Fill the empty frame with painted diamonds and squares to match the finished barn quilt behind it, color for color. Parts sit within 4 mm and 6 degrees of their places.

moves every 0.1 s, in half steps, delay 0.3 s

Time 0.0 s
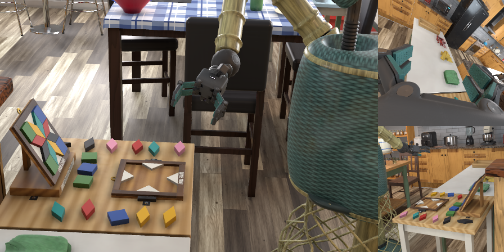C525 R511665618459529413410472533112e558581766

hold
B500500505
B500500519
R500500498 B500500537
B500500551
R500502494 B500500560
B500500564
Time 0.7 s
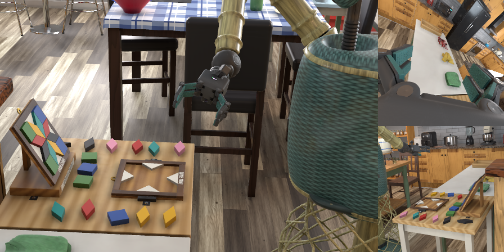C525 R515665611464529411408472528112e552581761

B500500561
B500500552
R502498502 B500500538
B500500520
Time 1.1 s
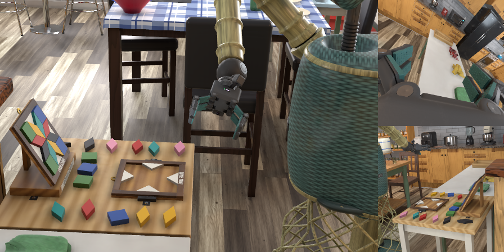C525 R528665588481529406404472510112e538581743

R499498504
hold
hold
hold
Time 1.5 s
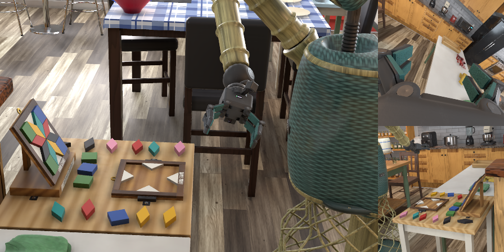C525 R535665580488529405404472503112e533581735

hold
hold
R494502515502512499460
R487506530507524497460
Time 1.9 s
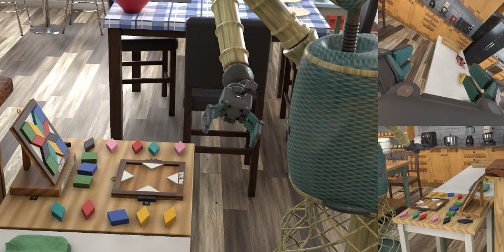C525 R535665581488529405404472503112e533581736

R481510545509530496460
R474518558512536494460e599424474
R465524570512538494500e601428470
R466526574510538494500e593440472
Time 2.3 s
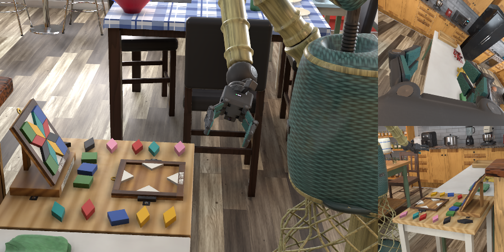C525 R532666587475533409405474516069e544571733

R468528575510538492500
R465530578510540492500
R464530576508540492500e551476485
R465532578509540490500e522490501
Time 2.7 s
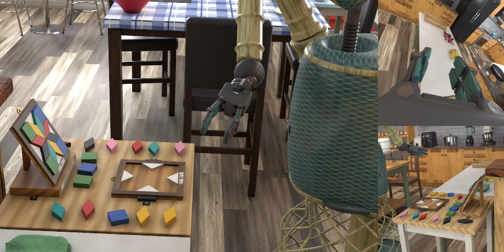C525 R525671602454541421411477540052e563559729

R463532578509538490500e511494505
R465532578509538490500e498500508
R468532577507538489500e486508517
R465532578507540489500e484508515
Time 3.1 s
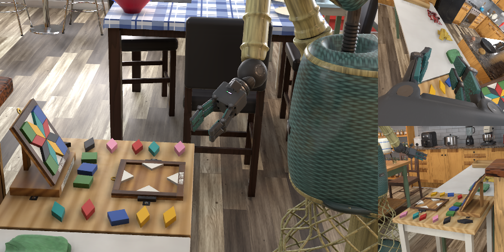C525 R517678619437549439424480562052e568556729

R465534578505540489500e499500498
R468534577505538489500
R470534575505538489500
R468534577503538488500
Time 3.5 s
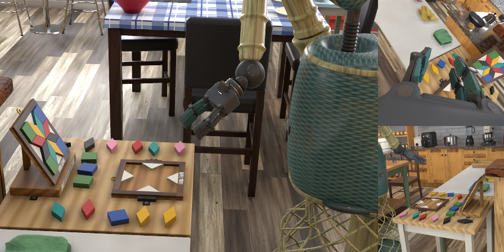C525 R510685636427556461443483580052e566557732

R465536578501538488500e502500484
R467534579501538488500e500500484
R470534577501540488500e493504488
R468536577501540488500
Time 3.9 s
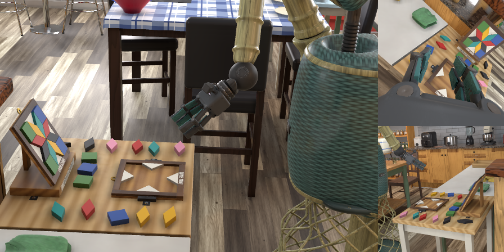C525 R503691651424562479463485591052e566557730

R468538577499538487500
R468536577499538487500
R470536577498538489500
R470536575496538489500e471518510
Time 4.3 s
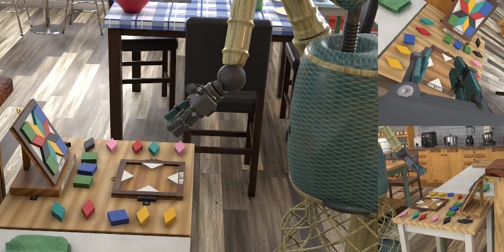C525 R496699668427569501489487599052e564558729

R468536575494538488500e470518514
R468536575494538490500e467522519
R468538575494538490500
R470538575494538490500
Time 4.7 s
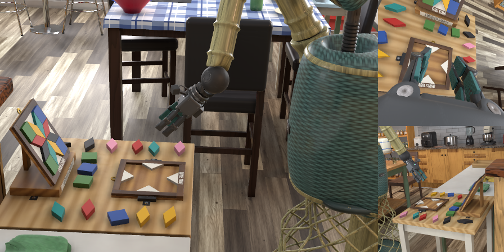C525 R488707686438576519519491598052e556563733

R470538577494538492500
R470538575494536492500
R469538573494536492500
R469540573491536494500e468530533
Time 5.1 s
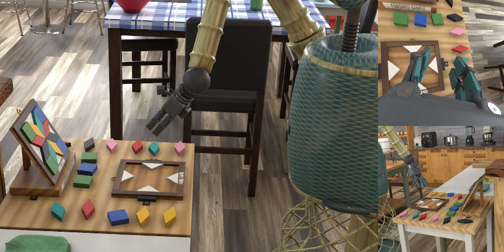C525 R482716703450581531546494589052e548569740

R469540573491536494500e474526523
R470538575491538494500e472530531
R471538573491536496500
R471540573490536498500
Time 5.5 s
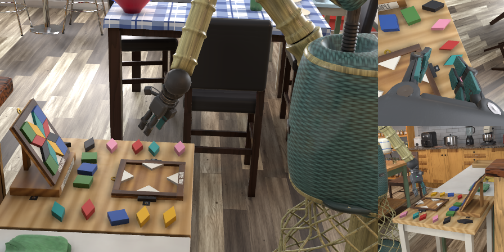C525 R475725720465586538568496573052e541576748

R472540567490536498500
R473538562488536497500
R478532550490534498500
R486526536492528498500
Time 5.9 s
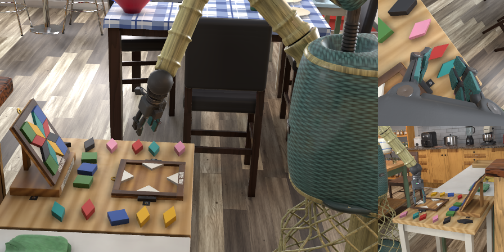C525 R468733735478590539585498552052e535584759

R492512517496516501500
R499504504
hold
hold
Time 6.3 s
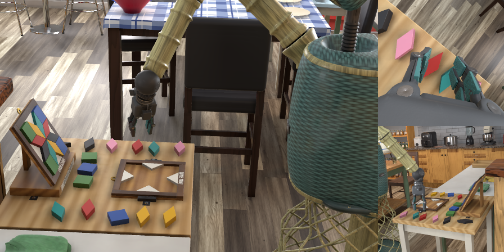C525 R464739744487592536594500534052e531591766

R488524491
R477548484500498500500
R479552491
R491538502
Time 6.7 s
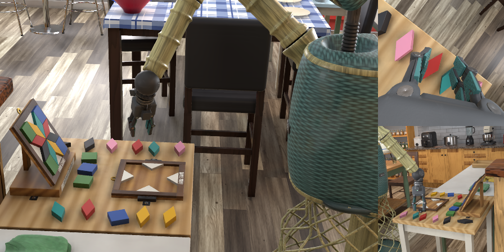C525 R464741743486592536594501534052e530592765

R501518506
R501504502500500500500
R500500498
R500500498500500500475
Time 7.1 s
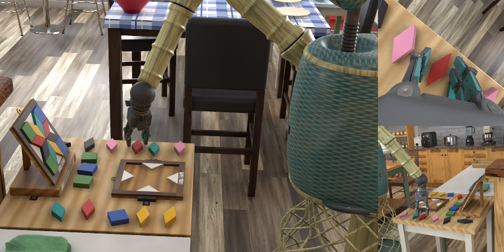C525 R461749743487592537594500535052e524597763

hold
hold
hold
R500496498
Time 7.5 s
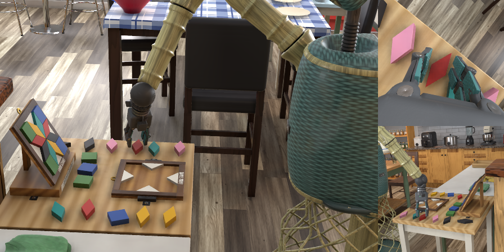C525 R461750743487592537594500535040e524598763

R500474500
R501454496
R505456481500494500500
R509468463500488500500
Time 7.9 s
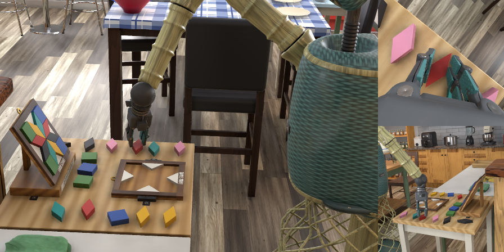C525 R461748743486592537594500535037e525597763

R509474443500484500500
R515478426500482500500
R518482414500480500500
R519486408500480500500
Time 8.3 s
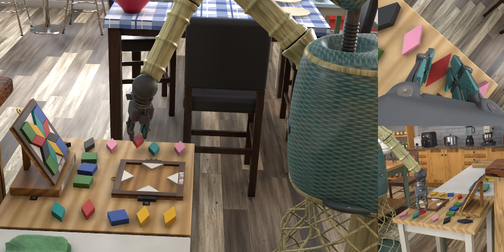C525 R462740735484592535591500542037e529591762

R520494406500480500500
R519502408500482500500
R519508412500482500500
R517514420498482500500
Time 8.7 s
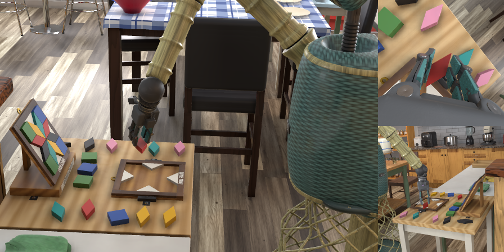C525 R467737716478592533584500555037e529588750

R515518436498482500500
R510520457500486500500
R505514477498492500500
hold
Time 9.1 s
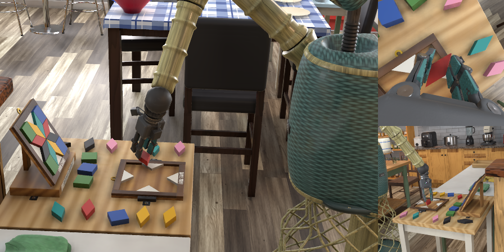C525 R470740698474592530575500566037e526589739

R500498500
hold
hold
hold
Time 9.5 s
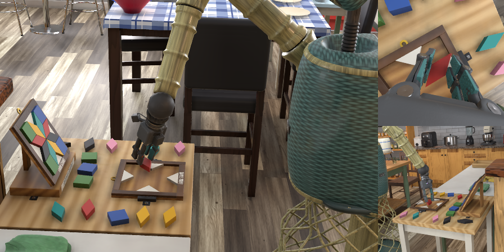C525 R471741695473592528573500568037e525590738

R500502500502500500500
R502504500502498500500
R502508500
R502508500
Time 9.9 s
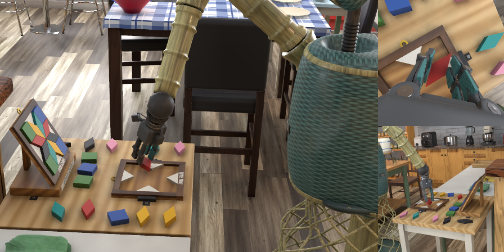C525 R471742695473592528573500568037e525590737

R500508500
R500508500
R500510498e497502487
R500512498e497504487
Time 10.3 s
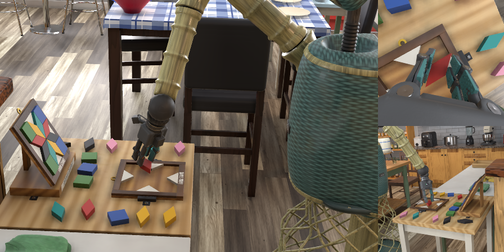C525 R471743696473592529572500569037e524591737

R500512500
R500510502
R500510500
R500508498
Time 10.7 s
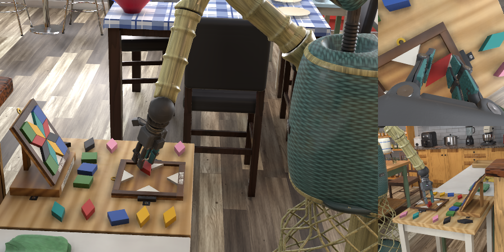C525 R471746695473592529572500569037e523592734

R500504500
hold
R502500500
hold
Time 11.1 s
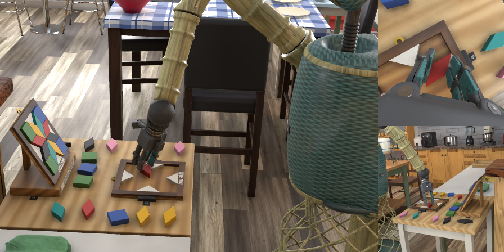C525 R471748695473592529572500569037e522593734

R500500498500500500513
hold
hold
hold
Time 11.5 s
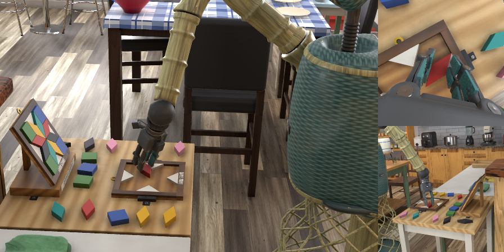C525 R471748695473592529572500569037e522593734

R500492500
R500478500
R496470507500496500500
R484474523502492500503
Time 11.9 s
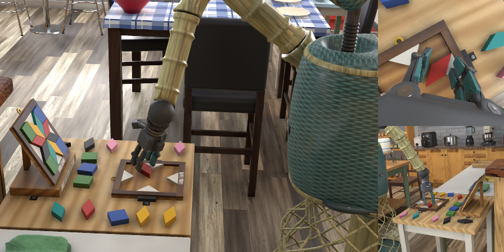C525 R471748695473592528572500569050e522593734

R468480542501488502500
R451484558501484502500
R441484568501484502500
R434486571501484502500
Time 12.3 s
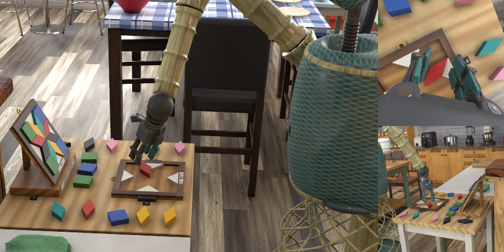C525 R469742699471592528570500572053e525591737

R429488568500482502500
R425492565501482502500
R420492559501484502500
R418494551501484502500
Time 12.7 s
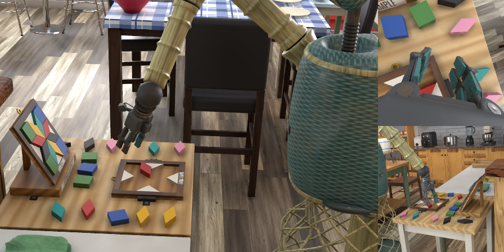C525 R455739713467591525560500580053e526591750

R415496548501482502500
R414498544501482502500
R411500537501482504500e481540526
R409502528501484504500e477546521
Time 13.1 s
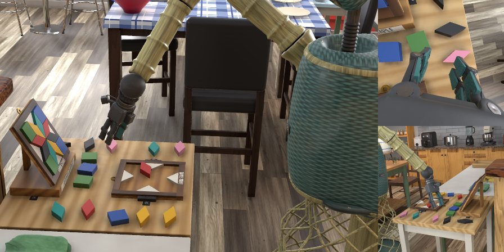C525 R435737727463591521547500588053e524599766

R404504523501484504500e473554520
R401506520499482504500e470560516
R400510514499482504500e469566511
R406510507501484504500
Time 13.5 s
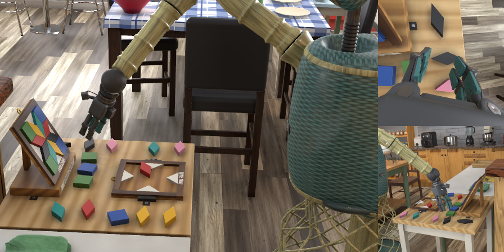C525 R415738735459590516536499593053e519610772

R418512501501484504500
R433514499499484504500
R455512498499488504500
R480506497
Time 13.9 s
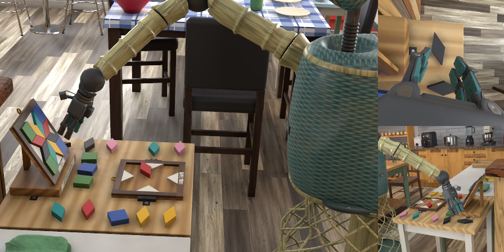C525 R395740737456589511524499597053e513624774

hold
hold
R501498496500500500500
hold
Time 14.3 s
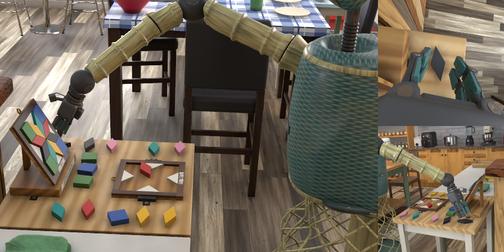C525 R389742737454589509519500598053e511630774

hold
hold
hold
R501498496
hold
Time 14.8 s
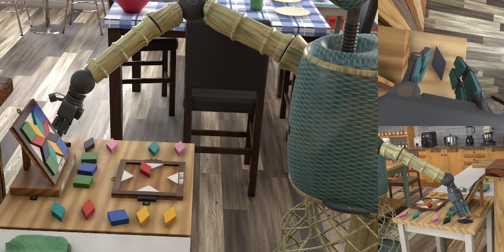C525 R389742737454589509519500598053e510630774

hold
hold
R487518501
R477536503502498500500
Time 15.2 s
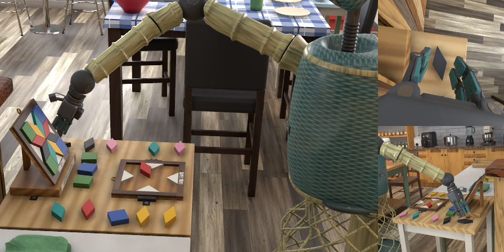C525 R389742737454589509519500598053e510630774

R481540502
R492524500
R500508500
hold
